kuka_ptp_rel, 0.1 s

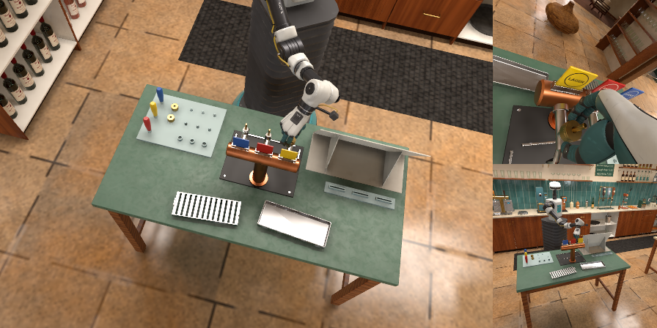R joints 46 -4 64 -37 -93 59, 613 -291 228, 0 0 -100, 42 -91 0, 32, tips 16 23 124, 24 70 125, 7 70 126, -10 42 56, -22 41 51. Torso joints 437. Base. Camera 1254 -804 1552, -40 21 -89, 36 93 6

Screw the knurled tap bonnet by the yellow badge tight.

PTP_REL {A1 -1.98, A2 1.67, A3 4.38, A4 6.29, A5 2.25, A6 -10.52}
GRIP(33.8)
SET_ring({ring_x 0.0, ring_y -1.0, ring_z 3.0})
SET_little({little_x 1.0, little_y -2.0, little_z 2.0})
